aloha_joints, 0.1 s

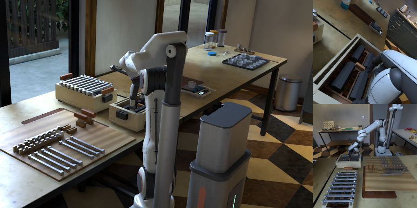R joints 41 11 92 -49 67 44, 467 -461 90, 0 5 -100, -2 -100 -5, 58, tips 21 13 177, 21 120 178, 9 64 89, -14 60 80, -31 60 72. Torso joints 237. Base. Camera -575 1061 867, 49 -79 -38, -83 -55 8
[0.720, 0.200, 1.606, -0.857, 1.173, 0.771, 0.43, 0.021, 0.013, 0.177, 0.021, 0.120, 0.178, 0.009, 0.064, 0.089, -0.014, 0.060, 0.080, -0.031, 0.060, 0.072, 0.237, 0.000, 0.000, 0.000]

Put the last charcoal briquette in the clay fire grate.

[0.722, 0.201, 1.602, -0.856, 1.177, 0.767, 0.45, 0.021, 0.010, 0.177, 0.021, 0.122, 0.178, 0.009, 0.064, 0.089, -0.015, 0.061, 0.079, -0.031, 0.060, 0.072, 0.237, 0.000, 0.000, 0.000]
